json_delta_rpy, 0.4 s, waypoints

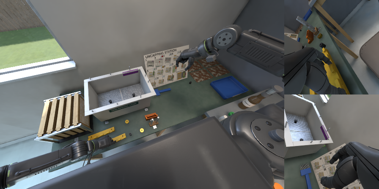R 424 -358 367, 0 0 -100, 82 58 0, 21, tips 13 16 105, 13 63 105, 5 36 62, -8 34 55, -18 33 50. L 246 157 18, 10 1 -99, -7 100 0, 40, tips 13 -3 105, 12 -76 105, 5 -37 60, -8 -34 53, -18 -33 48. Base. Head -19 57. Camera 118 -24 715, 51 -18 -84, -33 -94 0

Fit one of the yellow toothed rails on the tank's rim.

{"right": {"position": {"x": 0.1, "y": 0.1, "z": 0.0}, "thumb": {"thumb_x": 0.1, "thumb_y": -0.3, "thumb_z": 0.0}, "index": {"index_x": 0.0, "index_y": 0.5, "index_z": 0.0}, "middle": {"middle_x": 0.0, "middle_y": 0.2, "middle_z": -0.5}, "ring": {"ring_x": 0.0, "ring_y": 0.0, "ring_z": 0.1}, "little": {"little_x": 0.1, "little_y": 0.0, "little_z": 0.0}}, "left": {"position": {"x": 0.2, "y": -0.1, "z": 18.6}, "grip": 0.31, "thumb": {"thumb_x": 0.2, "thumb_y": -14.8, "thumb_z": 0.0}, "index": {"index_x": 1.3, "index_y": 13.7, "index_z": 0.0}, "middle": {"middle_x": 0.0, "middle_y": 0.0, "middle_z": -4.7}, "ring": {"ring_x": 0.0, "ring_y": 0.0, "ring_z": -2.0}, "little": {"little_x": 0.4, "little_y": -0.3, "little_z": -2.5}}, "base": {"forward": 0.1, "left": -0.2, "turn_left": 0.0}, "head": {"pan": 0.1, "tilt": 0.0}}
